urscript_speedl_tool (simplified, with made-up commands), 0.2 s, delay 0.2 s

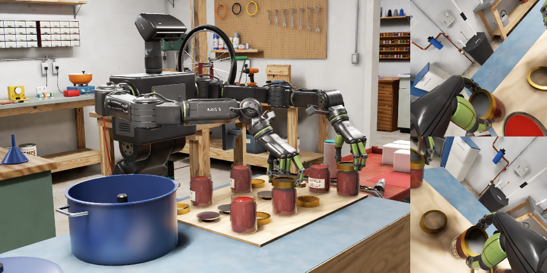R 217 394 1483, 0 100 0, 82 0 -57, 66, tips 14 6 125, 24 87 125, 6 88 125, -10 40 64, -21 39 57. L 445 393 1656, -1 100 0, -49 -1 87, 66, tips 16 -7 125, 23 -88 126, 6 -88 125, -10 -41 63, -21 -40 56. Base. Camera 1383, 0 17 98, 100 3 0

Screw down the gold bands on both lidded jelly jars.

right: speedl(in_tool([0.005, -0.002, 0.002, 0.00, 0.00, 1.96]), a=5)
right: rq_move(121)
right: set_thumb([0.004, 0.005, 0.000])
right: set_index([0.003, 0.005, 0.000])
right: set_middle([0.000, 0.000, 0.000])
right: set_ring([0.001, -0.001, -0.013])
right: set_little([-0.002, 0.000, -0.007])
left: speedl(in_tool([-0.002, -0.001, 0.001, -0.01, -0.03, 0.72]), a=5)
left: rq_move(120)
left: set_thumb([0.000, 0.000, 0.000])
left: set_index([0.000, 0.000, 0.000])
left: set_middle([0.000, 0.000, 0.000])
left: set_ring([0.000, 0.000, -0.011])
left: set_little([0.001, 0.000, -0.006])
set_base([0.000, 0.000, 0.00])
